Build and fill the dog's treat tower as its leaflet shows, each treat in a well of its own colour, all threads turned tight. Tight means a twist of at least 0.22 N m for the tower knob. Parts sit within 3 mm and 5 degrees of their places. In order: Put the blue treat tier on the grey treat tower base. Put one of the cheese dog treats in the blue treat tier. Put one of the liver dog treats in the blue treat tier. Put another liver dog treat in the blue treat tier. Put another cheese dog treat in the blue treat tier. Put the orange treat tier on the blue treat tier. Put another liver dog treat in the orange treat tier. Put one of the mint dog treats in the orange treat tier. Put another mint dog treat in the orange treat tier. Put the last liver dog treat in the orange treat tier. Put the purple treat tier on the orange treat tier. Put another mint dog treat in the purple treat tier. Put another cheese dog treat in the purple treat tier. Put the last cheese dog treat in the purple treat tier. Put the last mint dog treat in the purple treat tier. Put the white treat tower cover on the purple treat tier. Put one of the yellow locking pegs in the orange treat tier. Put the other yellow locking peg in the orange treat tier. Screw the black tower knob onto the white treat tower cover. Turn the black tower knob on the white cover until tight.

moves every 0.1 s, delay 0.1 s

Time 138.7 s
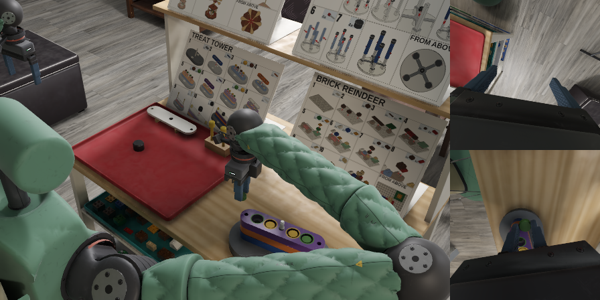C538 R517719482499600501549499587025e583664377 L342696595500600500414500552110e243695541

R523499468e498528461
R515503479
R507503490
R502500497
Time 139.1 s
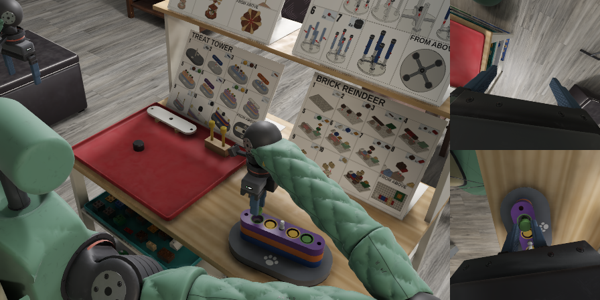C538 R525719470500600501549500587025e582677359 L342696595500600500414500552110e243695541

R500499499
hold
R500500498
R501506498
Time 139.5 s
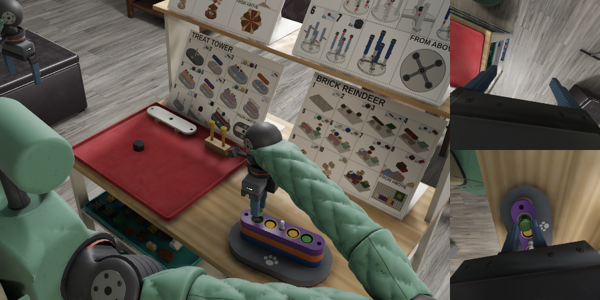C538 R525719470500600500549500587025e582677358 L343696596500600500414500552110e243695541

R501513498
R501515499
R500513499500500500510
R500507498
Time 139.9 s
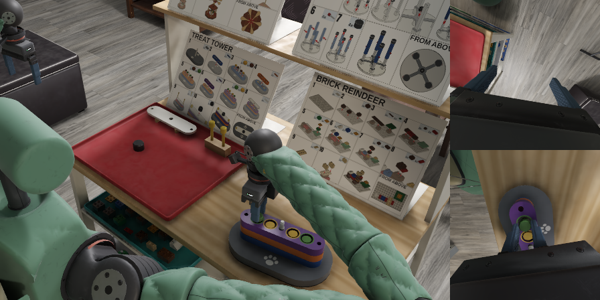C538 R526725470500600500549500587025e582679358 L343696596500600500414500552110e243695541

hold
hold
R500498499
R500493500
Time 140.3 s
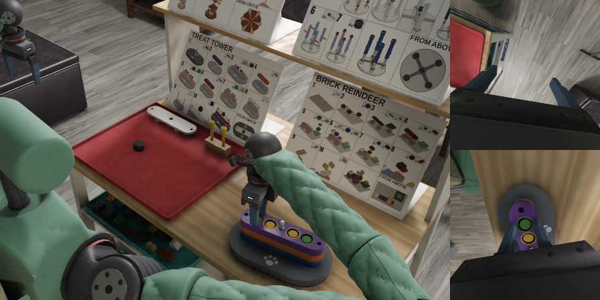C538 R526726470500600500549500587035e582680358 L342696596500600500414500552110e243695541

R498488503
R493488512
R488490524500501500500e503471534
R482493536e503463549
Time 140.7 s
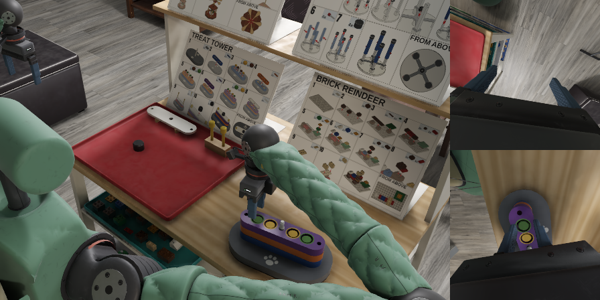C538 R524722474500600500549500587035e583677361 L342696595500600500414500552110e243695541

R477493545501502500500e501460560
R475495549501502500500e499463565
R476496547501502500533e495468563
R476496548501502500500e493472565
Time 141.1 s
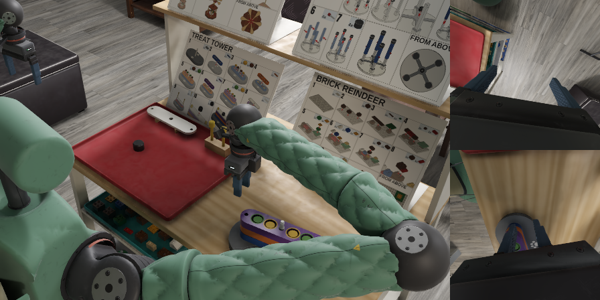C538 R514720493500600500552500586035e583661384 L343696596500600500414500552110e243695541

R476496547501502501500e490476562
R476497547501502501500e488479561
R477497547501502500500e486483560
R477497547501502500500e484485559
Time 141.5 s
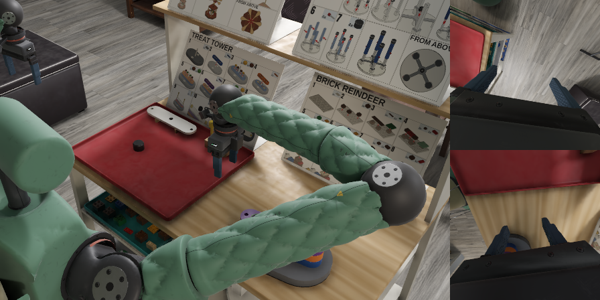C538 R504719514500600500554500584068e578649410 L342696596500600500414500552110e243695541

R476497547501502500500e482488559
R477497546501502500500e480490556
R476497548501502500500e478492556
R476497548501502500500e476494555
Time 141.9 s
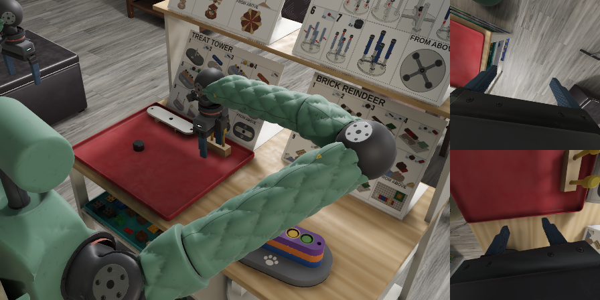C538 R493718535500600500557500582068e571643433 L342696596500600500414500552110e243695541

R476497547501502500500e476497553
R476497548501502501500e474499552
R477497547501502501500e473500550
R477496548501502500500e470502551
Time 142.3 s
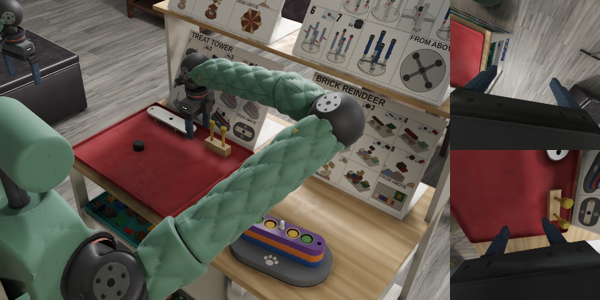C538 R482717556500600500559500581068e561640454 L342696596500600500414500552110e243695541

R477497548501502500500e469504549
R477498547501502500500e468506547
R477498546501502500500e467507546
R476501547501502500500e465510547
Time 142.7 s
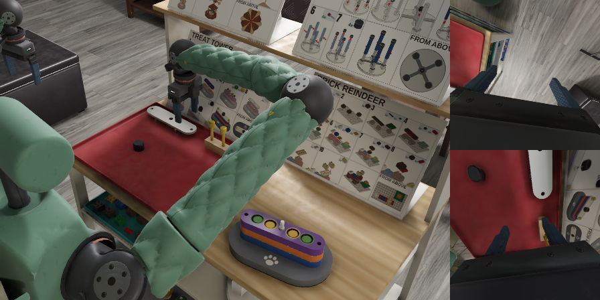C538 R472717577500600500561500579068e548640473 L342696596500600500414500552110e243695541

R476504547501502500500e464514546
R477509546501502500500e464517545
R479515544501502500500e464520543
R482524538501502500500
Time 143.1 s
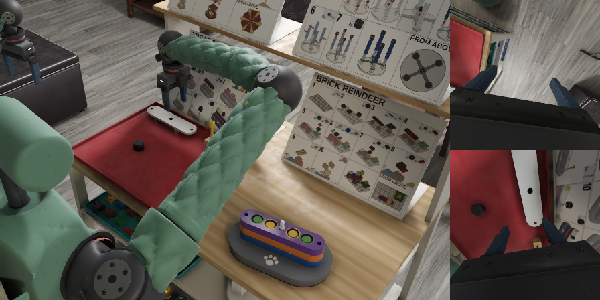C538 R462720597500600500564500577068e534644490 L342696596500600500414500552110e243695541

R486531529
R493529516
R498521505
R501510500
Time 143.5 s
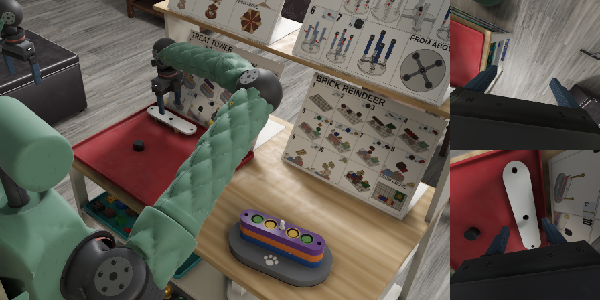C538 R456732608500600500565500576068e524652502 L342696596500600500414500552110e243695542

hold
hold
hold
R501508499
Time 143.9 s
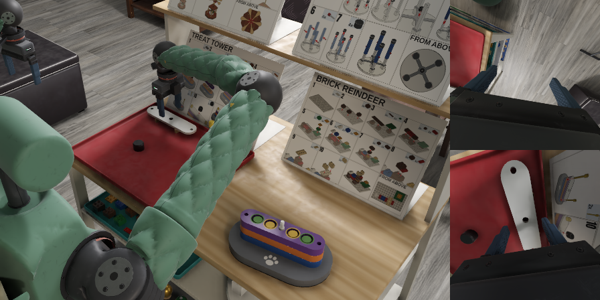C538 R456734608500600501565500576068e524654503 L342696596500600500414500552110e243695541

R501517499
R501521499
R501517499
R500510498
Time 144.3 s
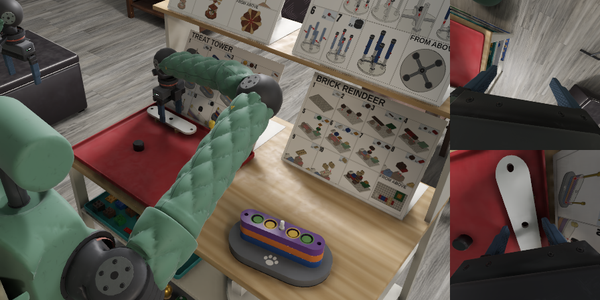C538 R456741608500600501565500576068e525657504 L342696596500600500414500552110e243695542

hold
hold
R501497499500501500472
R501498499
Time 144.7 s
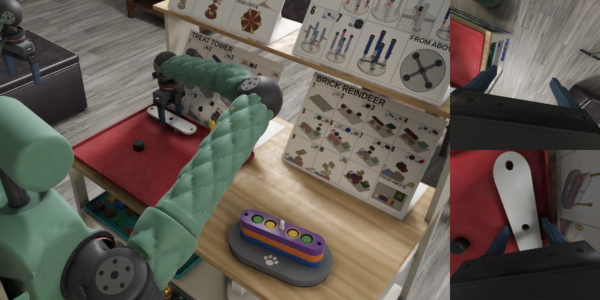C538 R456743608500600501565500576068e525658504 L342696596500600500414500552110e243695541

R500499499500500500500
R500499499
hold
hold
R500488498e493498504
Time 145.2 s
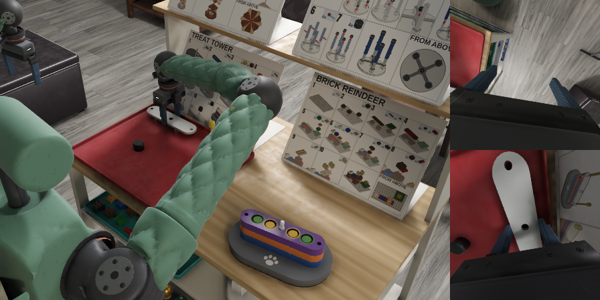C538 R456743608500600500565500576054e525658504 L342696596500600500414500552110e243695541

R501475497
R503459494
R507450488
R512449479500499500500
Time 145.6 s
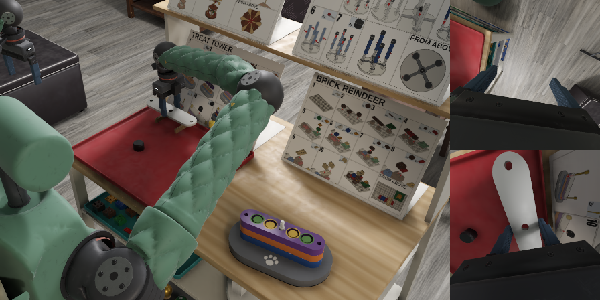C538 R457731607500600501565500576054e525653502 L342696596500600500414500552110e243695541

R516454471e514479478
R521463463499498500500e519481473
R524471457
R527481452500498500500
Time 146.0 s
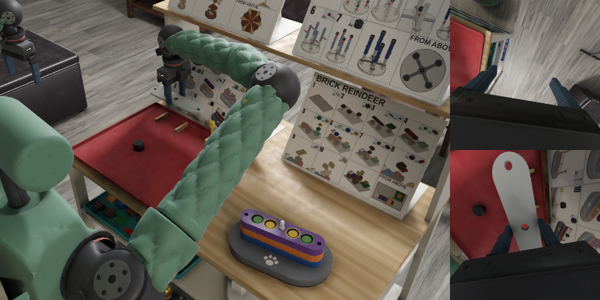C538 R465714594500600501564500577054e533643490 L342696596500600500414500552110e243695542

R527488451500498500500
R528493450499498500500e530497464
R528497450e528498464
R528500450499498500500e529502462
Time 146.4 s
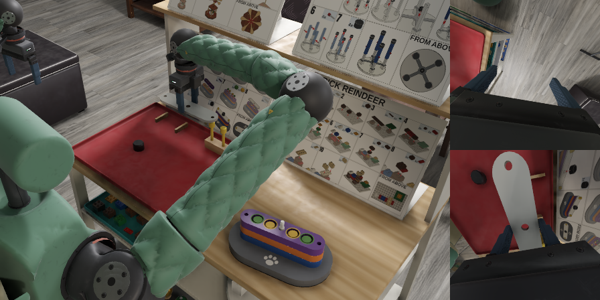C538 R476709574500600501562499579054e547638472 L343696596500600500414500552110e243695541

R528501450e528505461
R528502450499498500500e527506460
R528501449499498500500e526507458
R528501449499498500500e525509457
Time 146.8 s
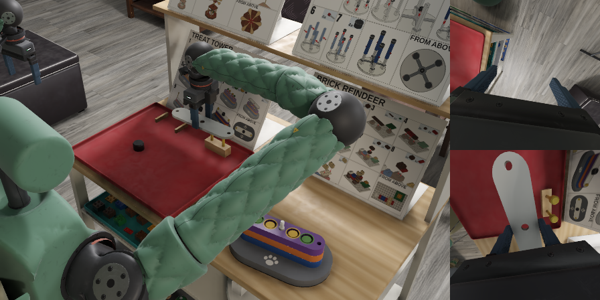C538 R488710553500600501559499581054e560638453 L343696596500600500414500552110e243695541

R529501448500498500500e524511454
R529501449500498500500e523512452
R529501449499498500500e521514452
R529502449499498500500e519516450
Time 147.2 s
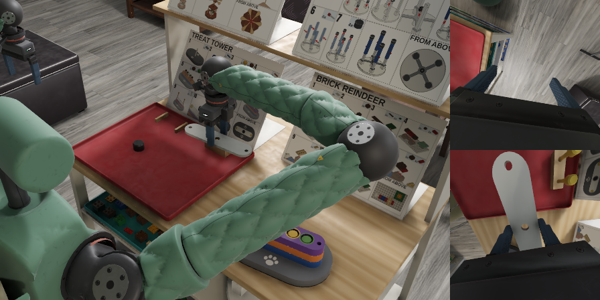C538 R500711532500600501557499582054e571642431 L342696596500600500414500552110e243695541

R528501449e517518449
R528501449499498500500e515520448
R528501449e513522447
R528501450500498500500e510525447
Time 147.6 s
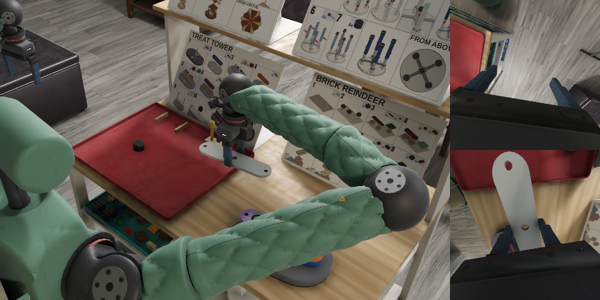C538 R512712511500600500554500584054e579650406 L342696596500600500414500552110e243695541

R529501450500498500500e508528445
R529501450499498500500e506530445
R529501449e503533444
R529501448499498500500e500537443
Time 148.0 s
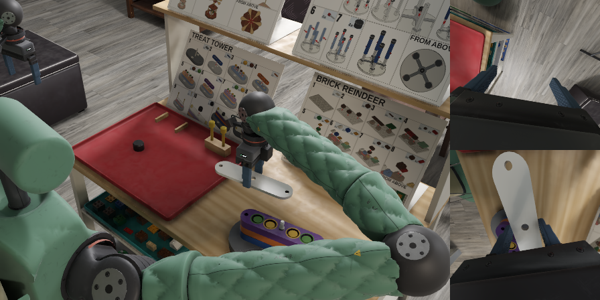C538 R524713490500600500552500585054e583661381 L342696596500600500414500552110e243695541

R528502450e497538446
R527503452500498499500
R526505454
R519507465499499500500
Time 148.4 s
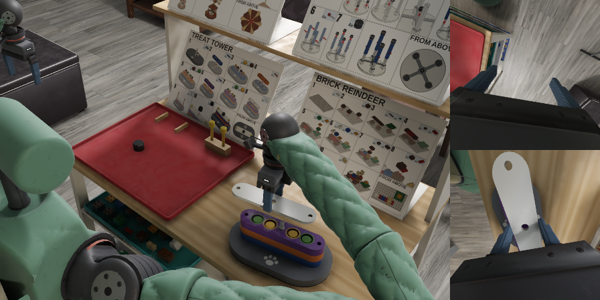C538 R536714469500600501550499587054e581679356 L342696596500600500414500552110e243695541

R513508478
R506505490
hold
hold
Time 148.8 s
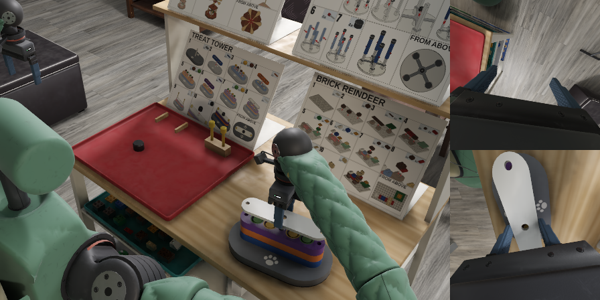C538 R540717461500600500549500587054e579690345 L343696596500600500414500552110e243695541

hold
R500509499
R500519500
R500521500
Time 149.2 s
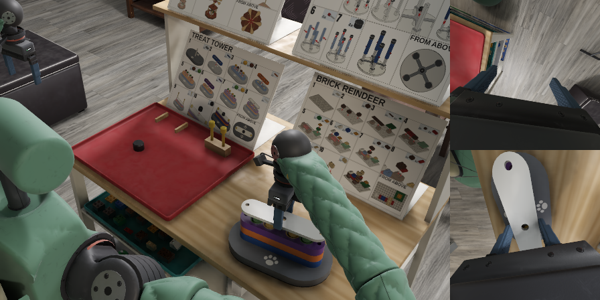C538 R540720461500600500550500587054e579690345 L343696596500600500414500552110e243695541

R499516499
R499509499
hold
hold
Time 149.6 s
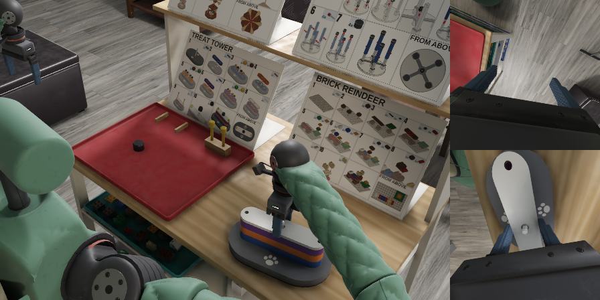C538 R540726462500600500549500587054e579692344 L343696596500600500414500552110e243695541

hold
R500500499500500500510
hold
hold
hold
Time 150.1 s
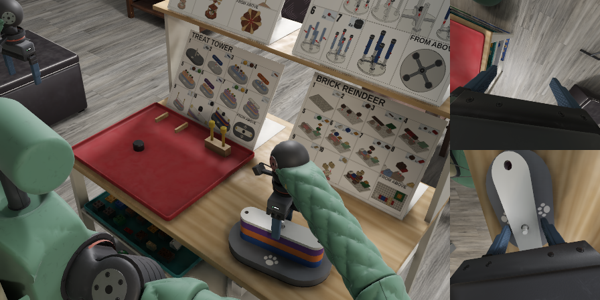C538 R540726462500600500549500587064e579693344 L343696596500600500414500552110e243695541

R500493499
R499483501
R496477512
R490477528e509463535
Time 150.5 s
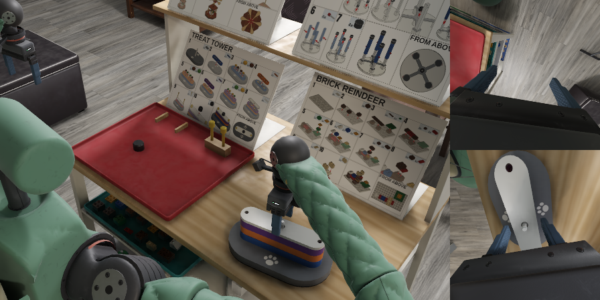C538 R540722463500600500549500587064e579691345 L343696595500600500414500552110e243695541

R485483541e510454547
R482488549e509453556
R480495552500500500470e507458562
R480497553e504462563
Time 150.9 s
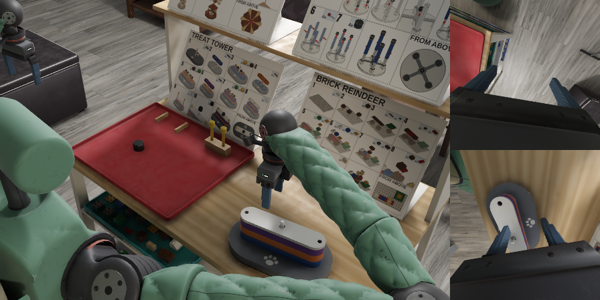C538 R534716481500600499549500587064e583675362 L343696596499600500414500552110e243695541

R481498552e500466564
R481498551e498471562
R481498552e495474563
R482499552e493478562
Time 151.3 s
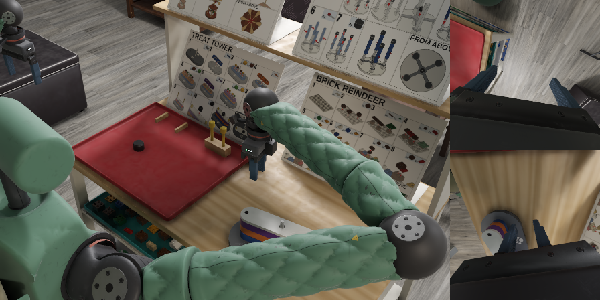C538 R525715504500600499549501587034e583659388 L343696596500600500414500552110e243695541

R482499551e491482560
R482498552e489485560
R482498552e486487560
R481498552e484490560
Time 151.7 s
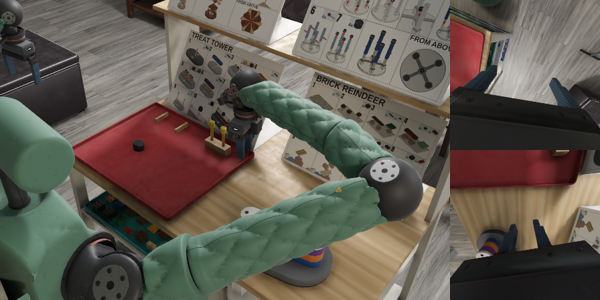C538 R517715527500600499549501587034e579650414 L342696596500600500414500552110e243695541

R481499552e483493558
R481499553e481495559
R482501552e480498556
R483501549e479500553
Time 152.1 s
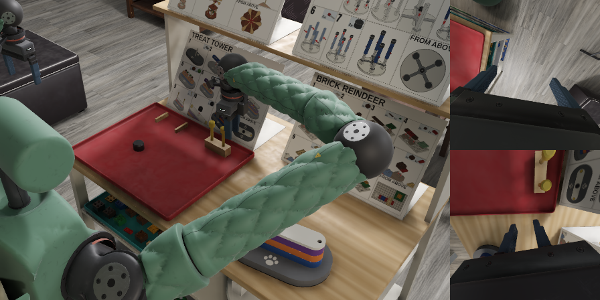C538 R508715550500600499549501587034e571646437 L342696596500600500414500552110e243695541

R486503541e481503545
R490504529
R495504515
R499501505
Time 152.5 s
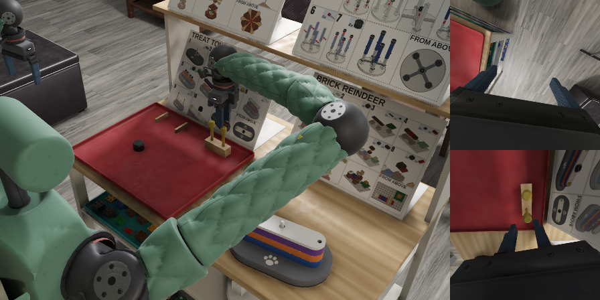C538 R503717566500600499549501587034e564646454 L342696596500600500414500552110e243695541

hold
hold
hold
R501508499
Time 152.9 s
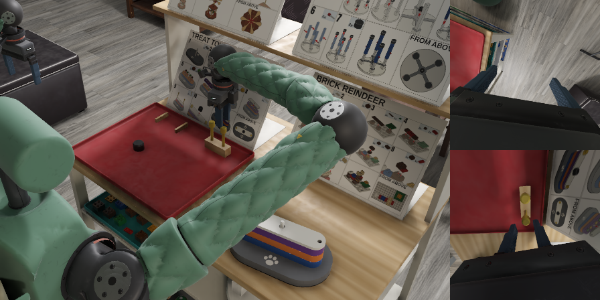C538 R503717566500600500549500587034e563646456 L342696595500600500414500552110e243695541

R502516500
R502519499
R501515499
R500509498
